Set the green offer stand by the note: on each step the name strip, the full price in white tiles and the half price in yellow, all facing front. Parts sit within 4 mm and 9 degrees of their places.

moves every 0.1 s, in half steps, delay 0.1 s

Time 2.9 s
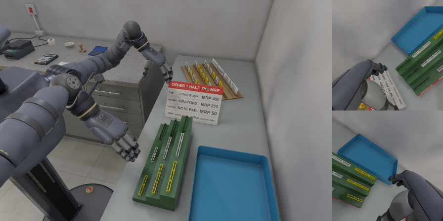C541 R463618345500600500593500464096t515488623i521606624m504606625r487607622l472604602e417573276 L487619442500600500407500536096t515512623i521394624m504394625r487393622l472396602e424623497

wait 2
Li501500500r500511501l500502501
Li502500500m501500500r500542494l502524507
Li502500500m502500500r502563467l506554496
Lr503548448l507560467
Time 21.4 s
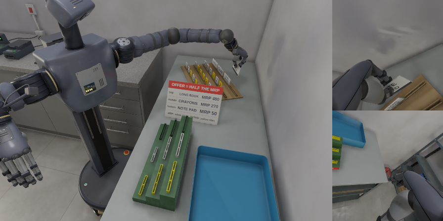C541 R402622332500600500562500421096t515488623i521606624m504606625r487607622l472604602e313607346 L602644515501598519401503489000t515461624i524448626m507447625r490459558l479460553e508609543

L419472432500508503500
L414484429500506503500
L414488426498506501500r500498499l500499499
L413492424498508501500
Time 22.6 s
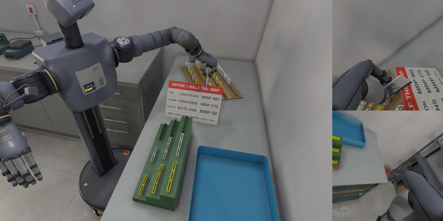C541 R402622332500600500562500421096t515488623i521606624m504606625r487607622l472604602e313606346 L549635471505598519400504506000t515461624i524448626m506447625r490457555l478458551e510608541

L414520426500508500500
L416526424500508503500e543498420
L417530426500508503500e541470418
Re498500501 L417532429500506500500e535454411
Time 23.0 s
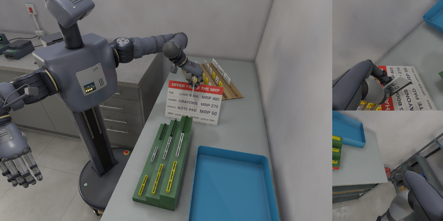C541 R402622332500600500562500421096t515488623i521606624m504606625r487607622l472604602e313607346 L530640455506598518401504512000t515461624i524448626m506447625r490457555l478458551e518611527

L417534432500506500500e530454399
L417536432500508500500e527464392
L419540432500508503500e517472384
L421548433500508503500e507472374
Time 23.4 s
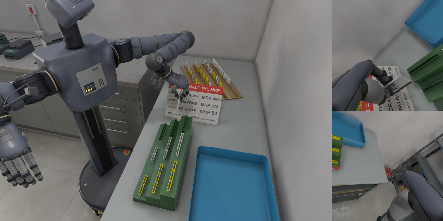C541 R402622332500600500562500421096t515488623i521606624m504606625r487607622l472604602e313607346 L513647440508598518402505517000t515461624i524448626m506447625r490457555l478458551e525602505

L425554438500508500500e497468372
L438568448500508500500t503486495e487470385
L454584460498506501500e482478403
L474580478498504501500e483484430
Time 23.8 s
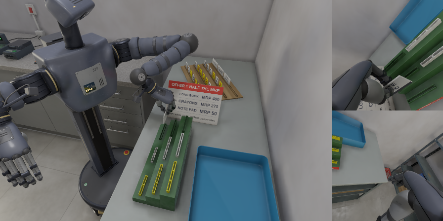C541 R402622332500600500562500421096t515488623i521606624m504606625r487607622l472604602e313607346 L497659427509598518403505523000t515461624i524448626m506447625r490457555l478458551e525595479

L491564492e488496458
L497536500
hold
hold
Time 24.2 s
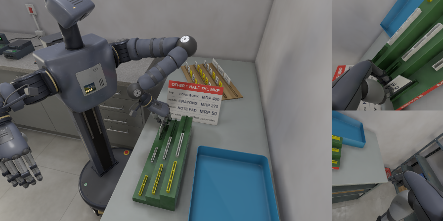C541 R402622332500600500562500421096t515488623i521606624m504606625r487607622l472604602e313607346 L494673424509598518403504524000t515461624i524448626m506447625r490457555l478458551e522594468

hold
L500500500
L500504500499498496500
L497506500496496493500
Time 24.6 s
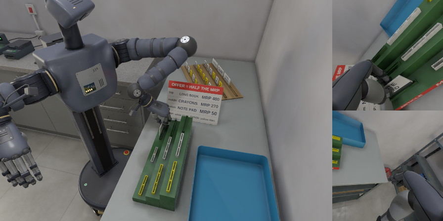C541 R402622332500600500562500421096t515488623i521606624m504606625r487607622l472604602e313607346 L493673424509598517403505524000t515461624i524448626m506447625r490457555l478458551e522595468

L496508498495496491500
L494508500498496491500
L497508500
L500506500
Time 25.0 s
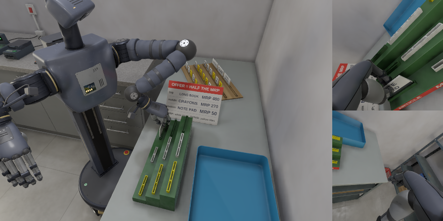C541 R402622332500600500562500421096t515488623i521606624m504606625r487607622l472604602e313607346 L493675424514598516403511521000t515461624i524448626m506447625r490457555l478458551e521597464

L501508502
L501510502
L500510500
L500510500
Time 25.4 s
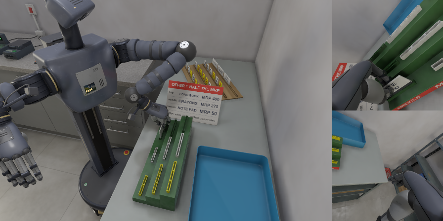C541 R402622332500600500562500421096t515488623i521606624m504606625r487607622l472604602e313607346 L493677424515598516403511521000t515461624i524448626m506447625r490457555l478458551e521598463

L500512500
L500510500
hold
hold
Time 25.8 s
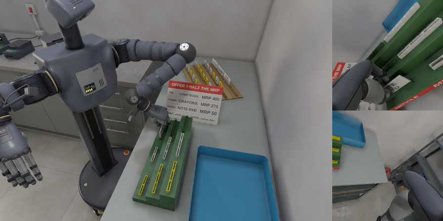C541 R402622332500600500562500421096t515488623i521606624m504606625r487607622l472604602e313607346 L493679424515598516403511521000t515461624i524448626m506447625r490457555l478458551e521600462

hold
L498502501t502493498i499504499m500503499
Lt499500500i500501500m500501500
L500502500t500502500i500499500m500499500
Lt500502500i500497500m500497500
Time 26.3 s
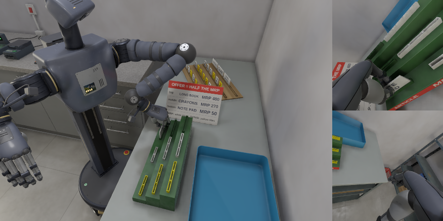C541 R402622332500600500562500421096t515488623i521606624m504606625r487607622l472604602e313607346 L493679424515598516403511521001t515463624i524447626m507446626r490457555l478458551e521600462

Lt500503500i500496500m500496500
Lt500506500i500488501m500493500r500501502l500501501
Lt500504500i500491500r500504504l501503503
Li499496499r500501505l500501504
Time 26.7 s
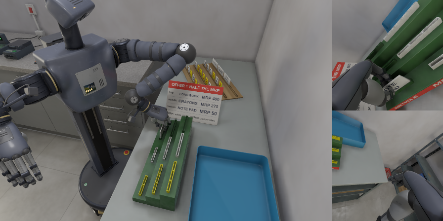C541 R402622332500600500562500421096t515488623i521606624m504606625r487607622l472604602e313607346 L493679424515598516403511521013t515468624i524439627m507440625r490458557l478459551e521600462

Lr500501503l500501503
L501486502r500499504l501501505
L501458502r500500504e499462508
L501428502500498500500l501500504e488418507
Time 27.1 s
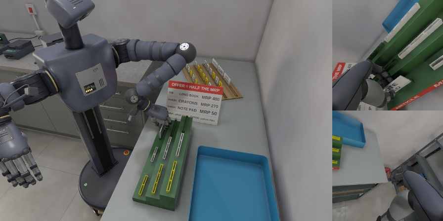C541 R402622332500600500562500421096t515488623i521606624m504606625r487607622l472604602e313607346 L493677424514598516403511521016t515469624i523438626m507438626r490459562l479461557e521600463

L504404505503496500500r500500502e477382516
L513396513504494502500e480392545
L526396525506494500500r500501501e485404575
L546416545506494500500e489426598
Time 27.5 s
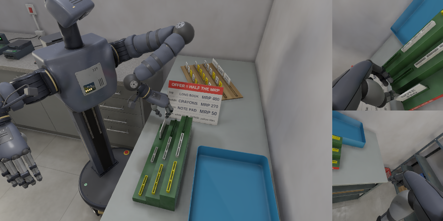C541 R402622332500600500562500421096t515488623i521606624m504606625r487607622l472604602e313607346 L495657426514597518402510518016t515469624i523438626m507438626r490459565l479461560e518579468

L565444563504494502500r500501501e498460622
L576468572505494503500
L580482577507494502500
L580488579506494500500
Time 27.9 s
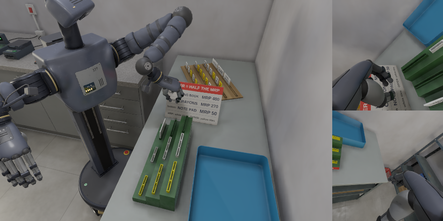C541 R402622332500600500562500421096t515488623i521606624m504606625r487607622l472604602e313607346 L509646439511597522401508514016t515469624i523438626m507438626r490460566l479461560e517570493

L578490581504494499500
L576490585504494499500
L576492585506494500500
L573494585506494500500e470580604
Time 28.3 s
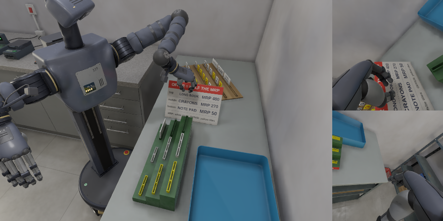C541 R402622332500600500562500421096t515488623i521606624m504606625r487607622l472604602e313607346 L525644457509596525401507510016t515469624i523438626m507438626r490460566l479461560e516581521

L572496586507494499500e466592594
L572498589507494499500
L570500590506494500500
L566500591506494500500
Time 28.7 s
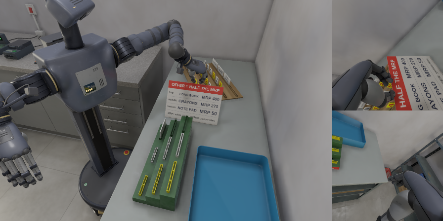C541 R402622332500600500562500421096t515488623i521606624m504606625r487607622l472604602e313607346 L541643476507595530400505506016t515469624i523438626m507438626r490460566l479461560e508599542

L564502592506494500500
L564504592504494499500
L561506595506494498500
L560506596507494499500
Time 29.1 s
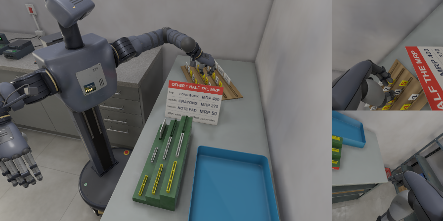C541 R402622332500600500562500421096t515488623i521606624m504606625r487607622l472604602e313607346 L555644495505594533400504502016t515469624i523438626m507438626r490460566l479461560e498612553

L558508597506494500500
L554510598506496500500
L551514598506496500500e472532513
L549514599504494499500
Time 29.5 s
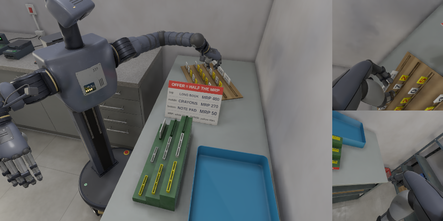C541 R402622332500600500562500421096t515488623i521606624m504606625r487607622l472604602e313607346 L567646517502593537400503498016t515469624i523438626m507438626r490460566l479461560e491619558

L547516599504494499500
L542520600506494500500
L541520602506494500500
L538522604506494500500e488512505
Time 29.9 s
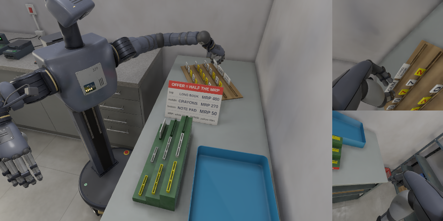C541 R402622332500600500562500421096t515488623i521606624m504606625r487607622l472604602e313607346 L576650538499592540400502494016t515469624i523438626m507438626r490460566l479461560e486623560

L535522604506494498500e491514502
L532526604504496499500e494506502
L531528602506496500500e500498500
L526530603506494500500e506496498
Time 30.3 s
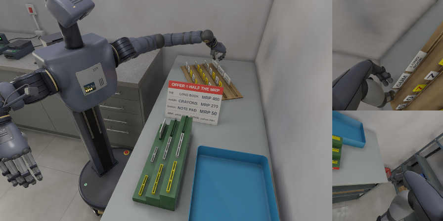C541 R402622332500600500562500421096t515488623i521606624m504606625r487607622l472604602e313607346 L583655561497590543401502490016t515469624i523438626m507438626r490460566l479461560e485625561

L526528603504494499500e507494496
L524530603504494499500e513490494
L525532602507494499500e522484489
L525536599506496500500e534480482
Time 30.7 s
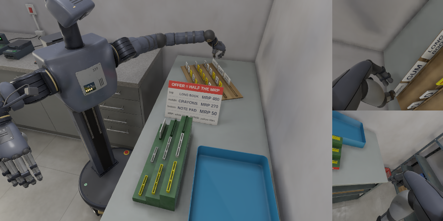C541 R402622332500600500562500421096t515488623i521606624m504606625r487607622l472604602e313607346 L588662584494589546401501485016t515469624i523438626m507438626r490460566l479461560e487623560

L523544596506496500500e545466476
L519540575504496499500e547456471
L512532545e538464476
L508526522e529470478
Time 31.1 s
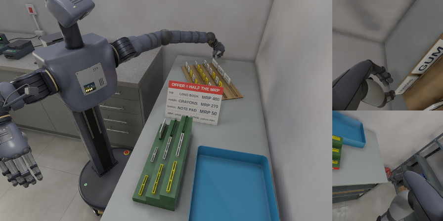C541 R402622332500600500562500421096t515488623i521606624m504606625r487607622l472604602e313607346 L592671602491587549402500482016t515469624i523438626m507438626r490460566l479461560e495616555

L505526512500500497500e529474476
L505514506e521482482
hold
hold
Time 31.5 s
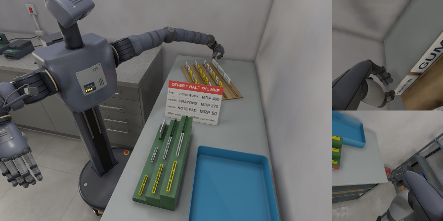C541 R402622332500600500562500421096t515488623i521606624m504606625r487607622l472604602e313607346 L593675605492587549402501482016t515469624i523438626m507438626r490460566l479461560e501611551

hold
hold
hold
L500520500
L499542498503498500500
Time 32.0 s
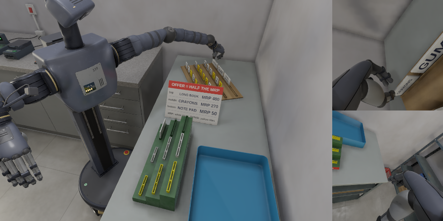C541 R402622332500600500562500421096t515488623i521606624m504606625r487607622l472604602e313607346 L593675604493587549402502482016t515469624i523438626m507438626r490460566l479461560e501611551

L500550497
L502546496t500496500i500505500m500505500
L500528500t500495500i500506500
L500512500t500495500i500506500m500506500
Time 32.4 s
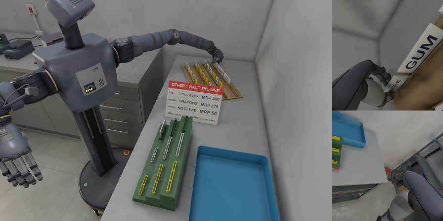C541 R402622332500600500562500421096t515488623i521606624m504606625r487607622l472604602e313607346 L593685604492586550402502481011t515467624i523440626m507441626r490460566l479461560e507612545

Lt500496500i500506500m500506500
L499500498t500496500i500506500m500506500
Lt500496500i500505499
Lt500496498i500503498m499502498
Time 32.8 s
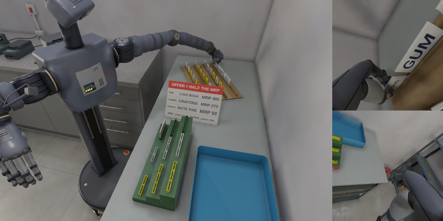C541 R402622332500600500562500421096t515488623i521606624m504606625r487607622l472604602e313607346 L593686604492586550402502481001t515463625i524446626m507447626r490460566l479461560e507613543

Lt501490496i499504498m499504497r500499498l500500498
Lt502485494i498507497m499506496r500500497l500500497
Lr500500497
L498498501m500507497r500500497l501500497
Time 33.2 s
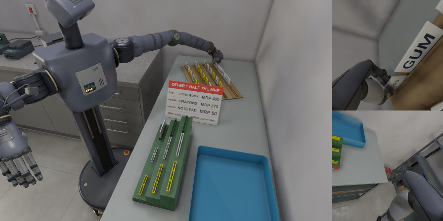C541 R402622332500600500562500421096t515488623i521606624m504606625r487607622l472604602e313607346 L593686604492586550402502481000t515462624i524447626m506447625r490460564l479461558e507613544

Lr500500497
Li498508497r500500497l501499498
Lr500500497l500500498
hold
L499490498t501487495r500499497l500500498
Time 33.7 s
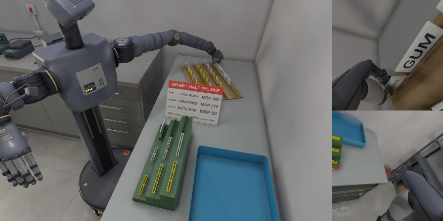C541 R402622332500600500562500421096t515488623i521606624m504606625r487607622l472604602e313607346 L593686604492586550402502481000t516462624i524447626m507447625r491460559l479460554e507613544

L499474498
L497454497
L496436495498502501500i498507497r499499499l500499499
L498424491499504498500
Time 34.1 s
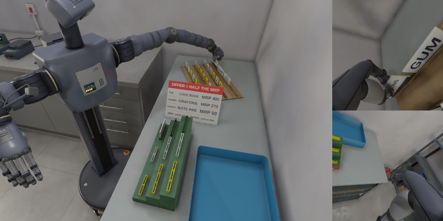C541 R402622332500600500562500421096t515488623i521606624m504606625r487607622l472604602e313607346 L593679604492586550402502481000t515462624i524447625m507447625r491459557l479460552e504611548

L498414478500504500500e451506541
L495406460500506500500r500498499l500499499e457494536
L492416434503506500500
L488434414503506500500
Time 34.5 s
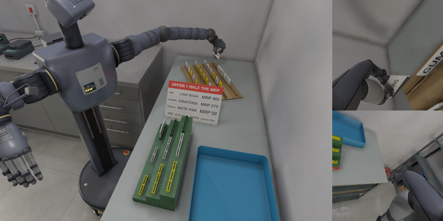C541 R402622332500600500562500421096t515488623i521606624m504606625r487607622l472604602e313607346 L592661598494587549401502485000t515462624i524447625m507447625r490457556l478459551e493612557

L486452399500506500500
L485466395500506500500
L484474391500508500500
L481476390500508503500
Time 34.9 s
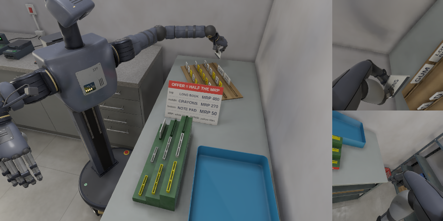C541 R402622332500600500562500421096t515488623i521606624m504606625r487607622l472604602e313607346 L589651577498586550401504489000t515462624i524447625m507447625r490457556l478458551e487612561

L480478389500506503500e505504496
L477480389500506503500
L476480387498506501500
L473482387498508501500
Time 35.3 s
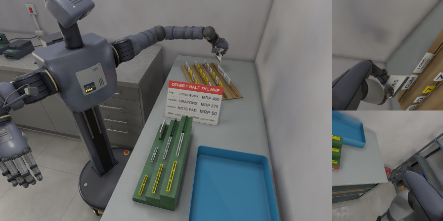C541 R402622332500600500562500421096t515488623i521606624m504606625r487607622l472604602e313607346 L584645555500586550400504493000t515462624i524447625m507447625r490457556l478458551e487613562

L470482389500508503500
L468484391500506503500
L467486389500506503500
L466488391500506503500
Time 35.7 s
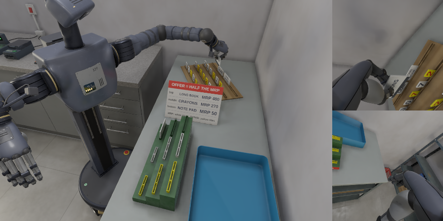C541 R402622332500600500562500421096t515488623i521606624m504606625r487607622l472604602e313607346 L578641532502586550400504498000t515462624i524447625m507447625r490457556l478458551e490611559

L463488393498506501500
L458490394498508501500
L455490397
L455490397501506502500
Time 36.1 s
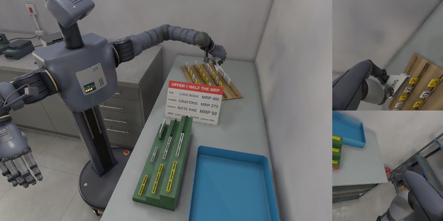C541 R402622332500600500562500421096t515488623i521606624m504606625r487607622l472604602e313607346 L569638509505587550400504503000t515462624i524447625m507447625r490457556l478458551e497608554

L454492398500506500500
L451494401500506500500
Re500502500 L446496402498506501500e545476444
L445498403498506501500
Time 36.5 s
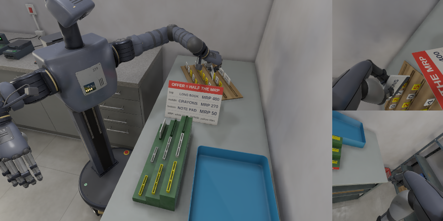C541 R402622332500600500562500421096t515488623i521606624m504606625r487607622l472604602e313607346 L559637488507586550400504507000t515462624i524447625m507447625r490457556l478458551e507606544

L443496404500506500500
L440502407501506502500
L437504406500506500500e538464418
L434508409500506500500e532446413
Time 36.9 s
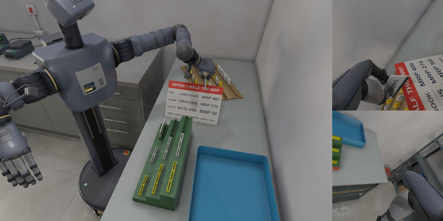C541 R402622332500600500562500421096t515488623i521606624m504606625r487607622l472604602e313607346 L547637467510587549401504512000t515461624i524447625m507447625r490457556l478458551e517601530

L432506413500506500500e524440407
L430508413498506501500t502487496i499506498m499507496e519446401
L428512414498506501500e511448394
L428514417498506501500e499440386
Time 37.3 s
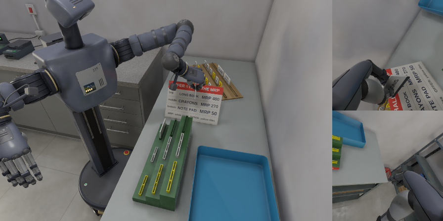C541 R402622332500600500562500421096t515488623i521606624m504606625r487607622l472604602e313607346 L532638449512587548401505516000t515461624i524447626m507447625r490457556l478458551e522589510

L426514418500506500500e486432384
L425514420500506500500e472430380
L426528424500506500500e462438380
L434544430498506501500e455450384
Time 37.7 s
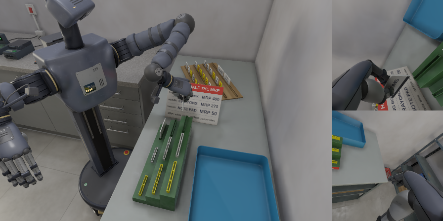C541 R402622332500600500562500421096t515488623i521606624m504606625r487607622l472604602e313607346 L516642431515586548402505521000t516461624i524447626m507447625r490457556l478458551e519576485

L449568446498506501500e468490399
L468586464498506501500e487530419
L483586483
L494568492498502501500
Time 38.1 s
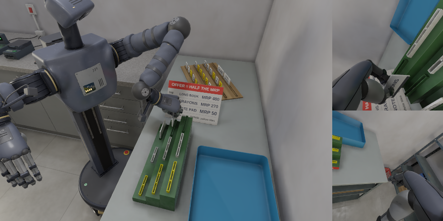C541 R402622332500600500562500421096t515488623i521606624m504606625r487607622l472604602e313607346 L506657421517586548403505525000t516461624i524447626m507447625r490457556l478458551e513573463

L499538498
L498512501
hold
L498500501
